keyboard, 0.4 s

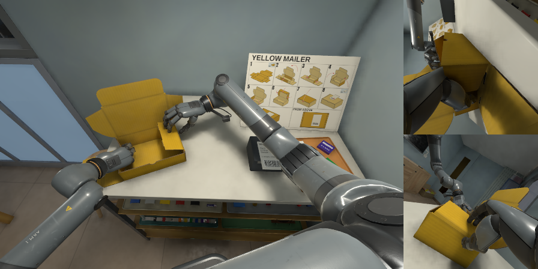R -99 505 449, -55 81 -21, -75 -59 -28, 39, tips 17 21 123, 26 74 124, 6 78 124, -16 81 121. L -296 568 379, -29 60 74, -93 2 -38, 0, tips 16 -40 122, 24 -55 125, 6 -53 124, -13 -53 120. Base. Head -17 50. Camera 592, 0 77 64, 100 0 0

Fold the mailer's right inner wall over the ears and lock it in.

R> a10 f19 s3 i4 l12 z6 thumb 0 4 0 index 0 -3 1 middle 0 -4 -1 ring 0 -3 0
